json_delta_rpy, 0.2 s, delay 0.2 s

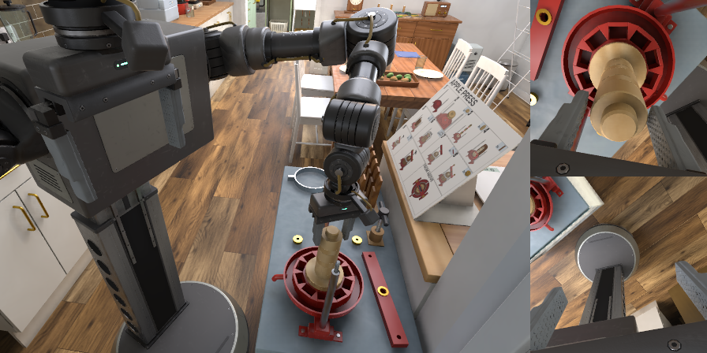R 341 -183 1316, 0 0 -100, 0 -100 0, 110. L 486 147 975, 0 -1 -100, -68 -73 0, 60. Base. Camera 607 -345 1502, -42 68 -60, 85 53 1

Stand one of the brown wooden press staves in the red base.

{"left": {"position": {"x": 0.6, "y": 0.7, "z": 22.8}}}
